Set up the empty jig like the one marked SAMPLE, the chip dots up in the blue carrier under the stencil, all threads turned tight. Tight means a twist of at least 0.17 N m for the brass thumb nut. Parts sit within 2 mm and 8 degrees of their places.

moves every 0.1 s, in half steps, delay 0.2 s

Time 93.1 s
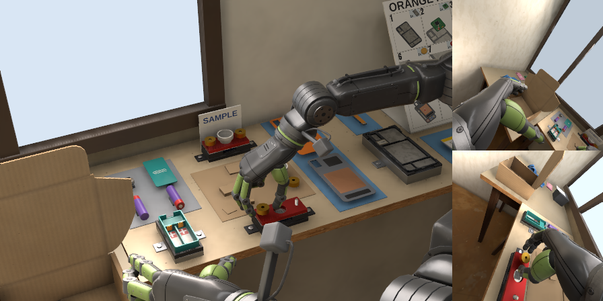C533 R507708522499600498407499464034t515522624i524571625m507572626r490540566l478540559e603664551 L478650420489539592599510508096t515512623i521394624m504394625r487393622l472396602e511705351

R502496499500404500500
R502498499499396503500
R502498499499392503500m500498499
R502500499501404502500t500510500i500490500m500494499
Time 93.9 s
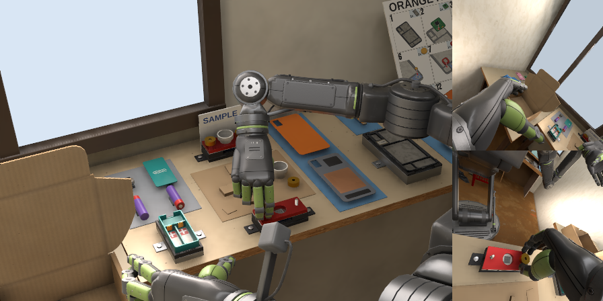C533 R507708522499600497504497400022t515527625i524562625m507566625r490540566l479539560e574665531 L478650420489539592599510508096t515512623i521394624m504394625r487393622l472396602e511705352

Rt501507499i499497500r500500499l500500499
Rt501514497i499495498m499497498r500500497l500500498
Rt502518494i499492497m499494497l500500497
Rt502517495r500500497
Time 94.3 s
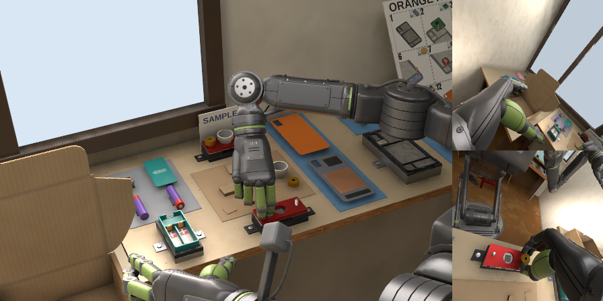C533 R507709522499600498506498400020t515528625i523561625m507564625r490540566l479539559e574665530 L478650420489539592599510508096t515512623i521394624m504394625r487393622l472396602e511705352

R502498499501514502500i499492497r500500497l501501497
R502496499500536500500i499492498r500500497
R502498499500562500500t502516495r500500497l501501498e566508562
R500498500500586500500r500500497l500500498
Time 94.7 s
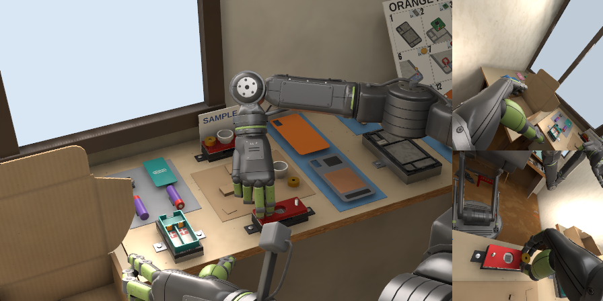C533 R507709522499600498494498400017t515529624i524561625m506562624r490540561l479540555e578666535 L478650420489539592599510508096t515512623i521394624m504394625r487393622l472396602e511705352

R502496499500600500500
R500498500500604500500r500501497l500500498e587478555
R500498500498598501500e570452537
R502498499499588503500
